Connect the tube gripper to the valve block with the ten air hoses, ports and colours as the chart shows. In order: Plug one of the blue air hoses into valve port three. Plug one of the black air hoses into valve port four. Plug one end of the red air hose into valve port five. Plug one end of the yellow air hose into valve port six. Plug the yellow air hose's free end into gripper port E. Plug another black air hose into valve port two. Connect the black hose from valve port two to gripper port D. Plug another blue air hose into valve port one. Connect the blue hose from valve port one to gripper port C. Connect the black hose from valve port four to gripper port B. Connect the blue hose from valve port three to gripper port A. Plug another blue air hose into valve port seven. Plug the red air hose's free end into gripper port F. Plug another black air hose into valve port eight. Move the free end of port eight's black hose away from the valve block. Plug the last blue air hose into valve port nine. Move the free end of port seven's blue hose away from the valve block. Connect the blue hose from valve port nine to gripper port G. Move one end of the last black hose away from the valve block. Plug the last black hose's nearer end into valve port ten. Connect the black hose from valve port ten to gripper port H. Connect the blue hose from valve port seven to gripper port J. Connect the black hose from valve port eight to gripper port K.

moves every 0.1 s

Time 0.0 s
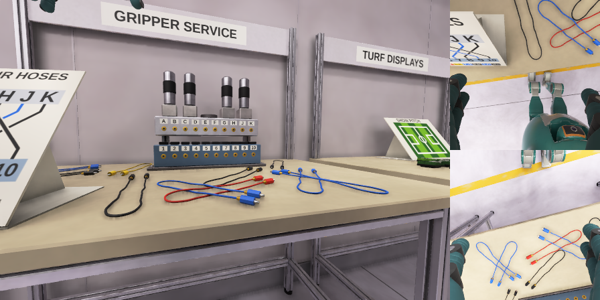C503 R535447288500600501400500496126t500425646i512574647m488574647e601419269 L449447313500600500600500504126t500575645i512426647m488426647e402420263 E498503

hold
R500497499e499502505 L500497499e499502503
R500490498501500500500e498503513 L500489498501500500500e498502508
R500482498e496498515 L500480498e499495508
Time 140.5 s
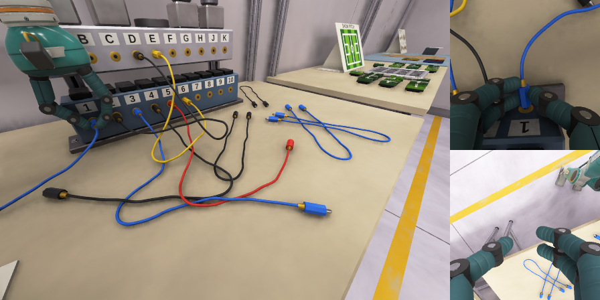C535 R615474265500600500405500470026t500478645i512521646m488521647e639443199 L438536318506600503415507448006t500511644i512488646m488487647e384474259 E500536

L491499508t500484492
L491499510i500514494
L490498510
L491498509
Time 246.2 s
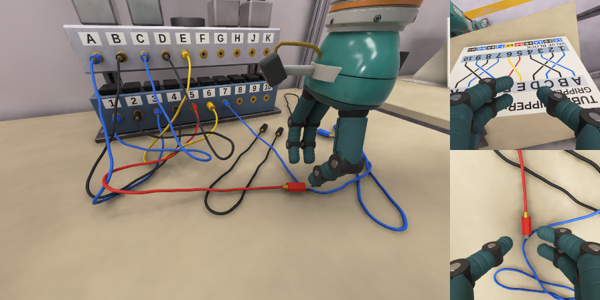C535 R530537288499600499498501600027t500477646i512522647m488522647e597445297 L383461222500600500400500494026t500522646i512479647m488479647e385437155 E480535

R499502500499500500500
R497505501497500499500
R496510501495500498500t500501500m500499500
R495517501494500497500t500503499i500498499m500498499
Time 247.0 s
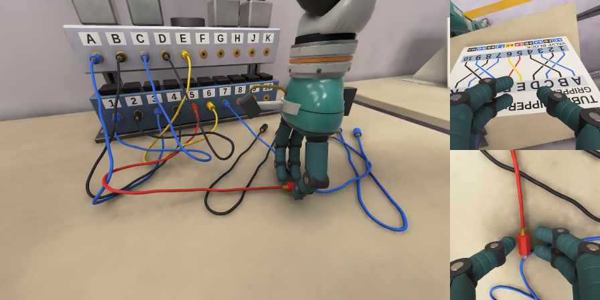C535 R528547289504599489499511599021t500481645i512519646m488518645e590452302 L383461222500600500400500494026t500522646i512479647m488479647e385437155 E480535

Rt500502500i500499500
Rt500502499m500500501
hold
hold
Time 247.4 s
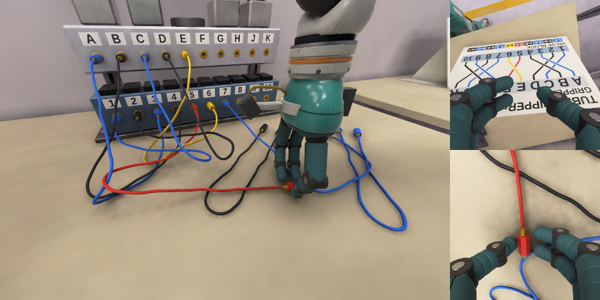C535 R528547289504599489499511599018t500483645i512519646m488518645e590452302 L383461222500600500400500494026t500522646i512479647m488479647e385437155 E480535

hold
hold
hold
hold
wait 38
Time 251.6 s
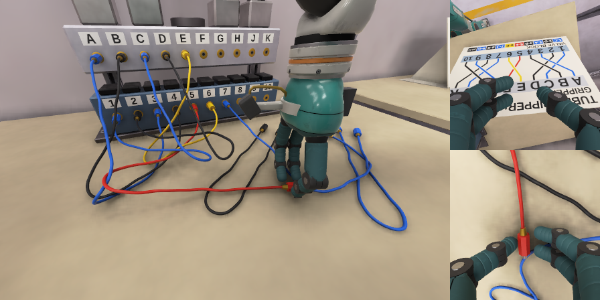C535 R528547289504599489499511599018t500483644i512518646m488518645e590452302 L383461222500600500400500494026t500522646i512479647m488479647e385437155 E480535

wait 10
R501505498500500501500
R501508496505500500500e495499502
R500510493509500500500m500500501
R500509493506499500500
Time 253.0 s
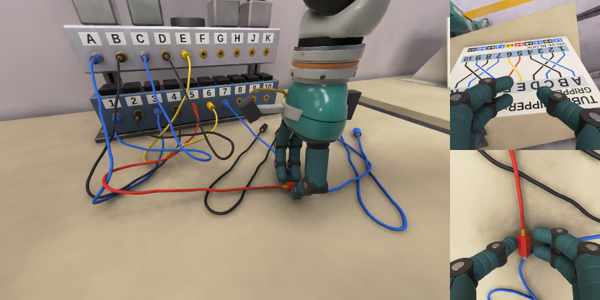C535 R528547289504600498499502600017t500483644i512517645m488517645e588451302 L383461222500600500400500494026t500522646i512479647m488479647e385437155 E480535

hold
R501508496499500501500
hold
R501508496498500500500
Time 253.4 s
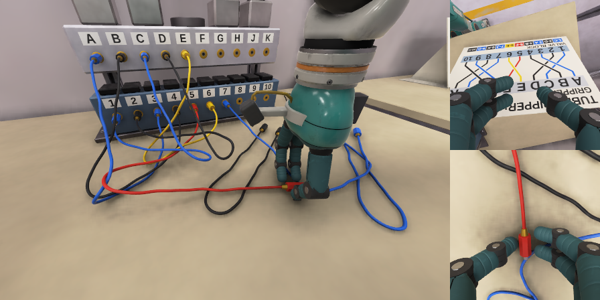C535 R528547289504600502499498600018t500483644i512518646m488518645e588451302 L383461222500600500400500494026t500522646i512479647m488479647e385437155 E480535

hold
Rt500501500i500498500m500498501
R500506497t500507498i500494499m500493499
R500505497t500513495i500489497m500488497
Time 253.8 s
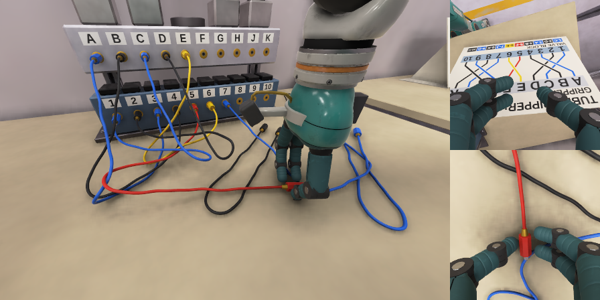C535 R528547288504600502499499600016t500485644i512517645m488518645e588451302 L383461222500600500400500494026t500522646i512479647m488479647e385437155 E480535

R500504496t500515493i500488496m500486496
R501504496i500489497m500487497
Rt500511495i500489496
hold
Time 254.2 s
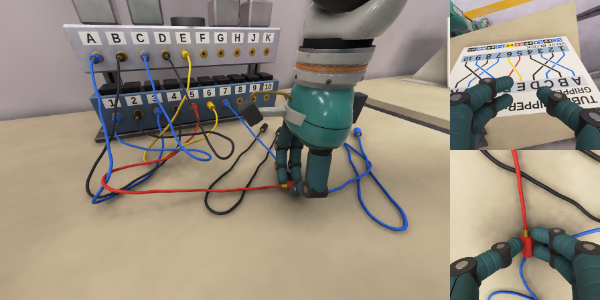C535 R527547288504600501498499600008t500490642i512515645m488516645e588451302 L383460222500600500400500494026t500522646i512479647m488479647e385437155 E480535

hold
R500500500500500500500m500487497
hold
hold
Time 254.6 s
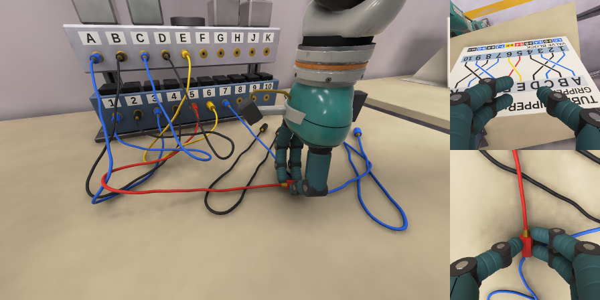C535 R527547288504600502498498600007t500490642i512514645m488514645e588450302 L383460222500600500400500494026t500522646i512479647m488479647e385437155 E480535

Rt500512495i500489496m500488496
Rm500489496
R500500500500500500500i500489497
Ri500489496
Rt500512495m500488496
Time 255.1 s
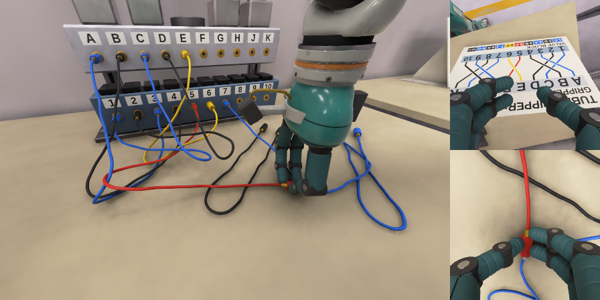C535 R527547288504600502498498600005t500491642i512513645m488512645e588450302 L383460222500600500400500494026t500522646i512479647m488479647e385437155 E480535

hold
hold
R500500500t500513494i500488496m500487495
hold
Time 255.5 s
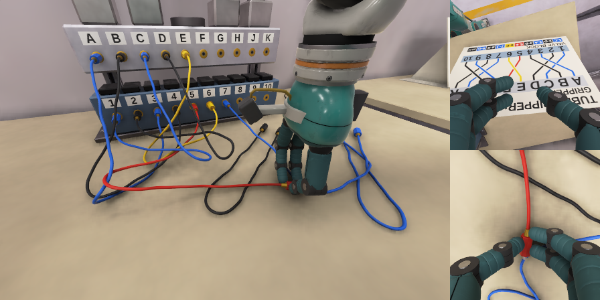C535 R527546288504600502498499600004t500491643i512512645m488512646e588450302 L383460222500600500400500494026t500522646i512479647m488479647e385437155 E480535

hold
hold
Rt500513494m500488495
Rt500506497i500494497m500493497
Rt500496501i500501500m500501500
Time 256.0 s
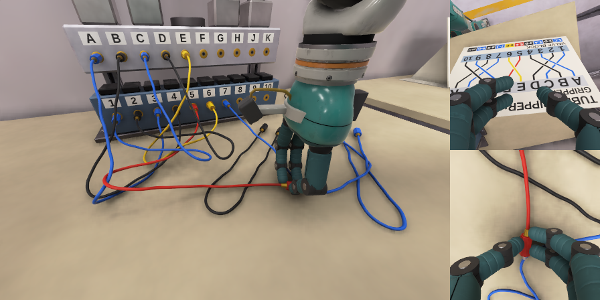C535 R527546288504600502498498600004t500490643i512512646m488512646e588450302 L383460222500600500400500494026t500522646i512479647m488479647e385437155 E480535

Rt500491502i500506501m500506501
Rt500491502i500506501m500507501
Rt500492502i500506501
Rt500497501i500502500m500502500
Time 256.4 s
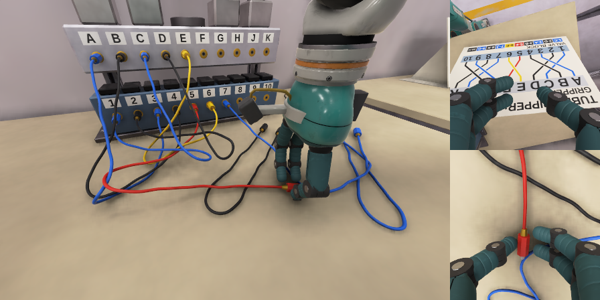C535 R527546288504600502498499600019t500481645i512518646m488518647e588450302 L383461222500600500400500494026t500522646i512479647m488479647e385437155 E480535

hold
Rt500501500
hold
R501500500t500499500i500501500m500501500
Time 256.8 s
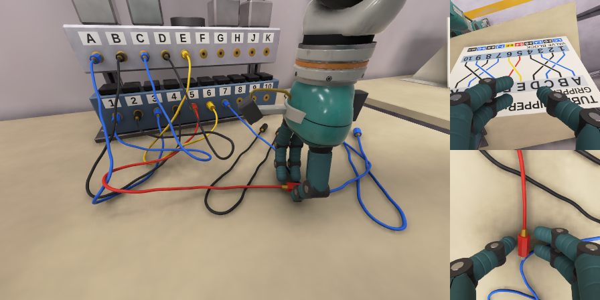C535 R527546288504600502498499600020t500481646i512518646m488518647e588450302 L383461222500600500400500494026t500522646i512479647m488479647e385437155 E480535

R503498498499500501500t500499500
R505493497498501502500t500498500i500502500m500503500
R505485498498501502500t500498500i500502500
R505479500499500502500t500498500i500502500
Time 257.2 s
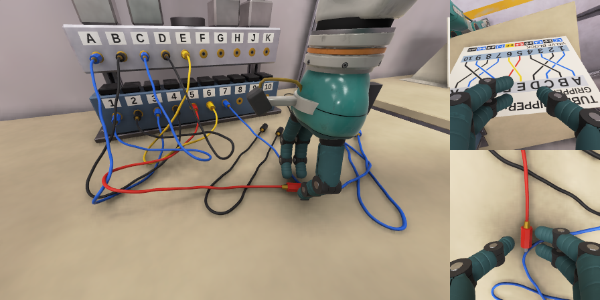C535 R529543288502600499499501600024t500479646i512520646m488520647e592448300 L383461222500600500400500494026t500522646i512479647m488479647e385437155 E480535

R504481501499500502500i500502500
R503488500m500501500
R502495500
hold
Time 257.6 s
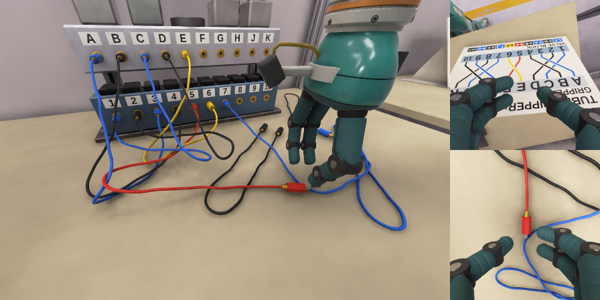C535 R530537288500600499499501600027t500478646i512521646m488521647e597445298 L383461222500600500400500494026t500522646i512479647m488479647e385437155 E480535

R500500500
hold
R499501500499501500500
R496506501497502500500
R494511501495504499500t500502500m500499500
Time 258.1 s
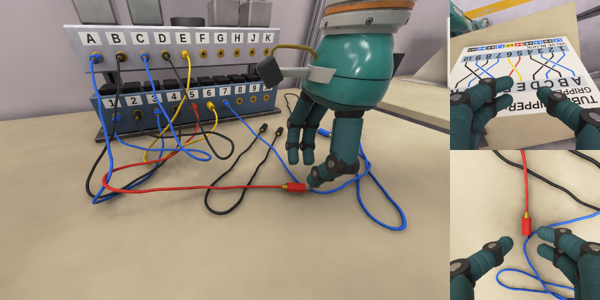C535 R530538288500600497501503600027t500478646i512522646m488521647e596446298 L383461222500600500400500494026t500522646i512479647m488479647e385437155 E480535

R493517502494505498500t500503499i500499500m500498500
R493520502494505498500t500503500i500496500m500497500
R496517501t500502500i500498500
R499512500499501500500t500500501m500499500
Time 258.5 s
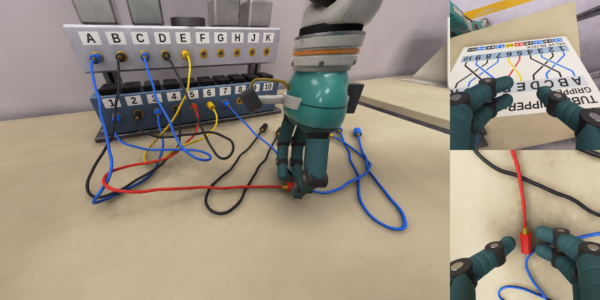C535 R527546288502599489507511599021t500481645i512519646m488519647e591451301 L383461222500600500400500494026t500522646i512479647m488479647e385437155 E480535

R500506500t500501500i500499500m500499500
Rt500502500
Rt500506500i500496501m500497501
Ri500496500
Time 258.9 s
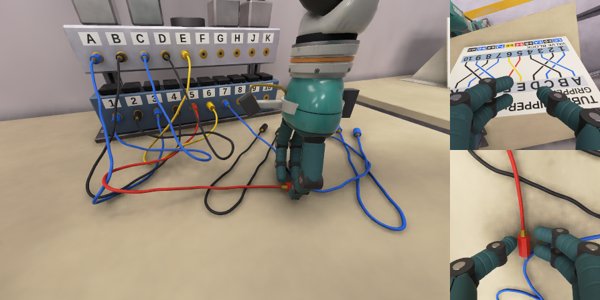C535 R527546289502599489507511599018t500483646i512518646m488517646e591452302 L383461222500600500400500494026t500522646i512479647m488479647e385437155 E480535

Rt500506500i500496500m500497501
Rt500506500i500495500m500501501
Rt500503500i500495500
Rt500502499i500499500m500500501
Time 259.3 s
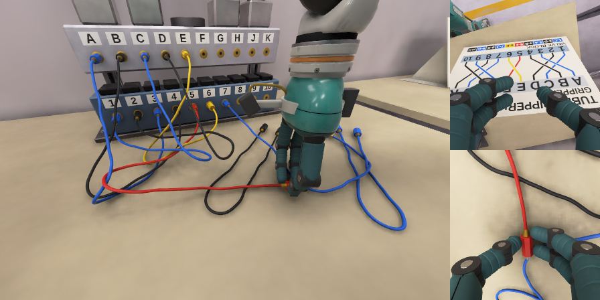C535 R527546289502599489507510599011t500488646i512514647m488517646e591452302 L383461222500600500400500494026t500522646i512479647m488479647e385437155 E480535

Rt500504498i500498499m500498500
hold
hold
hold
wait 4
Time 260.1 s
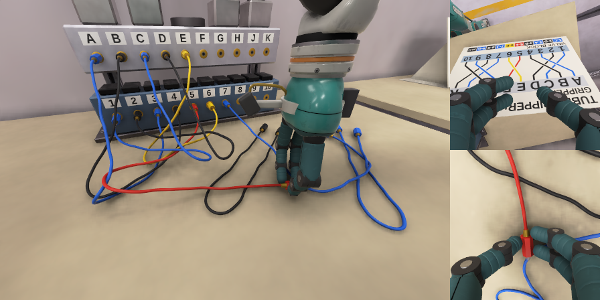C535 R527546289502599489507510599010t500488646i512514647m488517646e591452302 L383461222500600500400500494026t500522646i512479647m488479647e385437155 E480535

R501506496504500500500e495499501
R501509494509500499500
R500509493508500499500
hold
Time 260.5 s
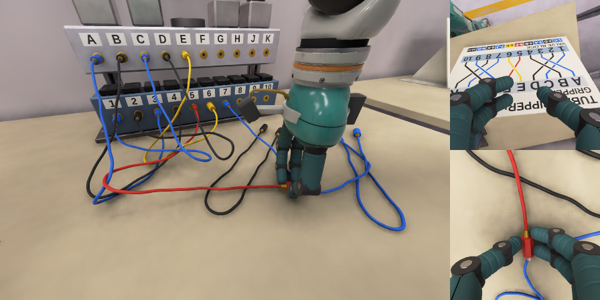C535 R527547288504600500507499600010t500489645i512515646m488518646e588451302 L383461222500600500400500494026t500522646i512479647m488479647e385437155 E480535

hold
R501506497
R501504497t500507498i500494499m500493499
Rt500513494i500489496m500488497
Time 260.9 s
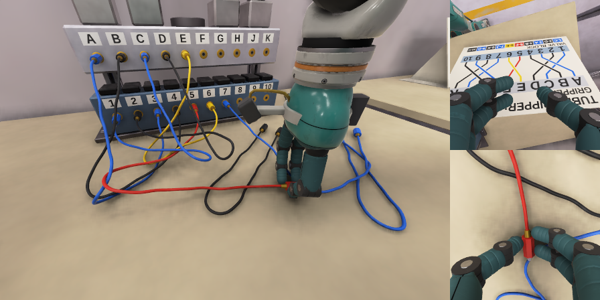C535 R527547288503600501507499600010t500490645i512515646m488518646e588451302 L383461222500600500400500494026t500522646i512479647m488479647e385437155 E480535

Rt500519491i500483494m500483495
hold
hold
hold
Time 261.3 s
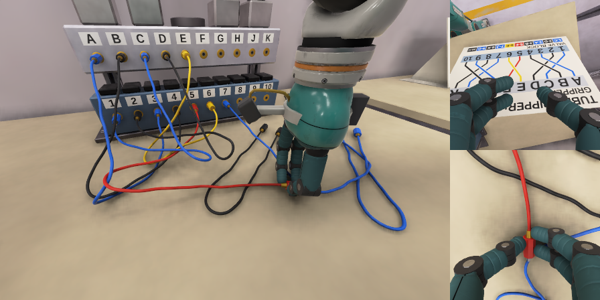C535 R527547288503600501507499600006t500493644i512515647m488517646e588451302 L383461222500600500400500494026t500522646i512479647m488479647e385437155 E480535

R501497498
R501488498499499500500
R499473503500494501500t500514492i500486494m500486495
R496461506500487501500t500510495i500489496m500490497
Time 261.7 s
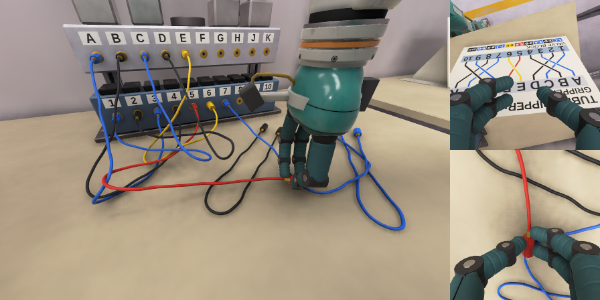C535 R527541288503600500503499600004t500493644i512514647m488515646e590447301 L383460222500600500400500494026t500522646i512479647m488479647e385437155 E480535

R493459510500478500500t500506497i500492497m500493498
R491461514501470500500t500503499i500495498m500496499e501477492
R489464517501465500500
R488467518501464500500
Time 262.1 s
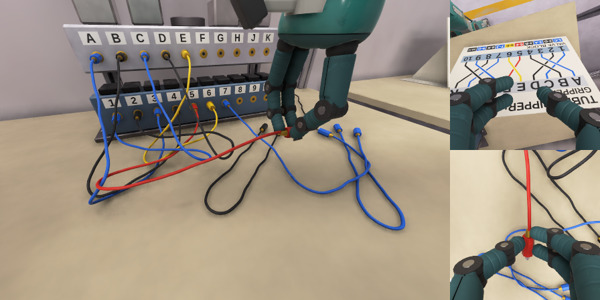C535 R523523294502600503462498592006t500492645i512514647m488515646e591437297 L383460222500600500400500494026t500522646i512479647m488479647e385437155 E480535

R487471521501464501500
R485475524501463501500
R483480527501463501500
R481483529501464502500e489499503
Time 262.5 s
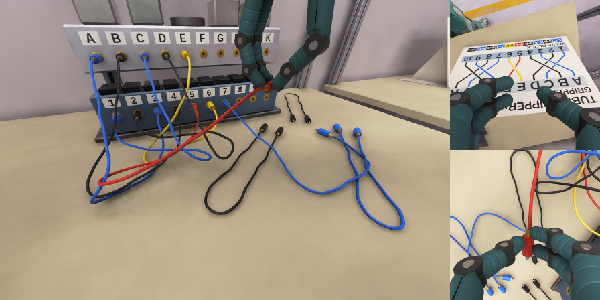C535 R516511304498600505419496558006t500491645i512513646m488515646e590435297 L383460222500600500400500494026t500522646i512479647m488479647e385437155 E480535

R480487531501464502500
R478488533501463502500
R478492534500463501500
R477492536501463502500
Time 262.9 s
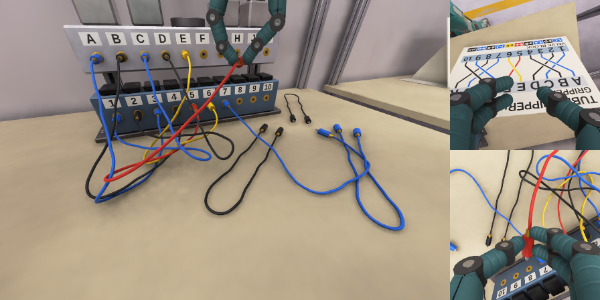C535 R507506318494600503401493508006t500491645i512513646m488515646e583438300 L383461222500600500400500494026t500522646i512479647m488479647e385437155 E480535

R476494538501464502500e475509509
R477497538501467502500e470510509
R480503537501475501500e470514508
R483509535501484501500e471515506
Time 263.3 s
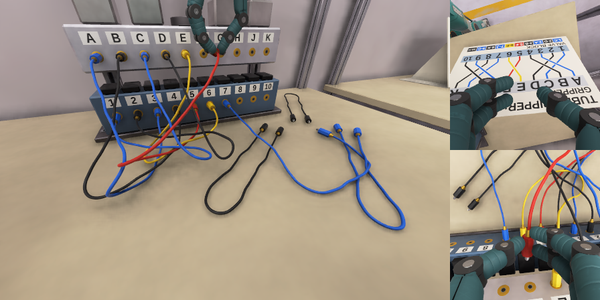C535 R497504334490600500408491461006t500491645i512513646m488515646e571443304 L383460222500600500400500494026t500522646i512479647m488479647e385437155 E480535

R489513526500492500500e478513505
R493510517e486509503
R497506508e494505501
R499500503
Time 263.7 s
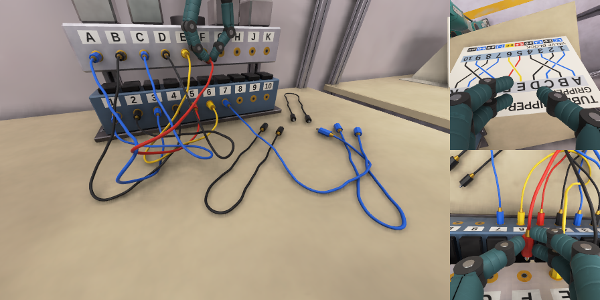C535 R493508342491600498411491455006t500491645i512513646m488515646e563447305 L383460222500600500400500494026t500522646i512479647m488479647e385437155 E480535

R501501500501500501500
hold
R500500501
hold
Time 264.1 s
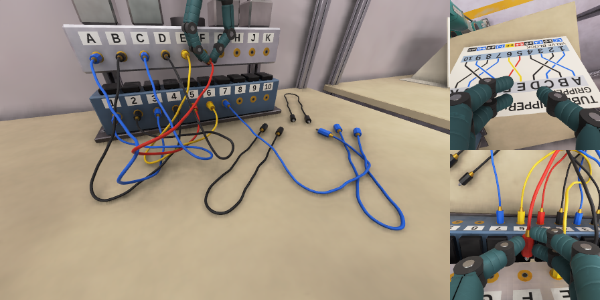C535 R493509342490599499411490455006t500491645i512513646m488515646e564447305 L383461222500600500400500494026t500522646i512479647m488479647e385437155 E480535

hold
R503497493
R505495486
R506495484
